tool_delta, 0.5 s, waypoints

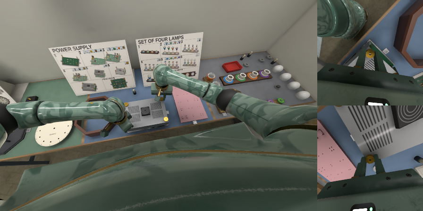R 17 560 335, -1 100 0, -100 -1 3, 24. L -171 560 162, -1 100 0, -68 0 73, 24. Base. Camera 630, 0 89 45, 100 0 0

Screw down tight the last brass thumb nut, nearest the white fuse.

R500499500500500626490 L499500500500500636490
